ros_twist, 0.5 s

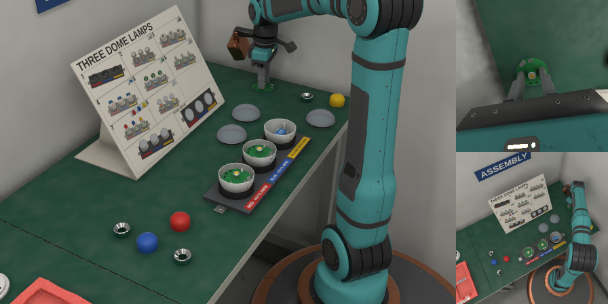R 588 -184 817, 0 0 -100, -49 87 0, 30. Camera -503 890 1612, 63 -54 -57, -65 -76 0

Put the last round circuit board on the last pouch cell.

twist: {linear: {x: -0.001, y: -0.001, z: 0.001}, angular: {x: 0.00, y: 0.00, z: 0.00}}
gripper: {position: 0.010}
